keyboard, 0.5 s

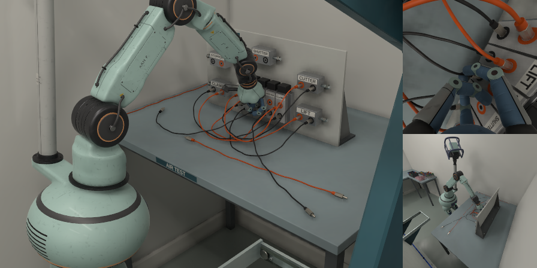R 165 712 1682, 18 88 44, 71 -43 55, 19, tips 0 28 100, 7 -10 138, -7 -10 138. Base. Camera 778, -2 43 90, 100 4 0

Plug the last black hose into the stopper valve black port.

> a15 s15 x8 index 1 0 0 middle -1 0 0
